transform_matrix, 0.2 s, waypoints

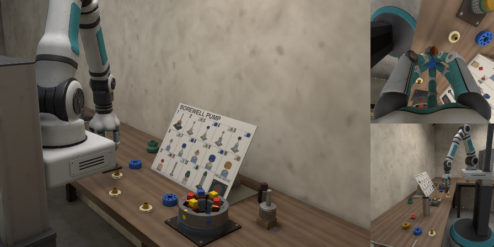R 353 213 143, 4 3 -100, 78 -63 1, 16, tips 0 -17 145, 17 -5 146, 8 12 145, -9 13 145, -16 -5 146. Base. Camera -412 -896 638, 70 66 -28, 69 -72 2
matrix: 0.627 0.778 0.043 0.353 0.777 -0.628 0.035 0.213 0.054 0.012 -0.998 0.143; gripper: 0.016; thumb: 0.000 -0.017 0.145; index: 0.017 -0.005 0.146; middle: 0.008 0.012 0.145; ring: -0.009 0.013 0.145; little: -0.016 -0.005 0.146
base: 0.000 0.000 0.000

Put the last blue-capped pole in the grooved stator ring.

matrix: 0.493 0.865 0.094 0.370 0.865 -0.499 0.055 0.171 0.094 0.054 -0.994 0.177; gripper: 0.001; thumb: 0.000 -0.010 0.142; index: 0.005 -0.002 0.139; middle: 0.006 0.005 0.141; ring: -0.006 0.006 0.141; little: -0.004 -0.002 0.139
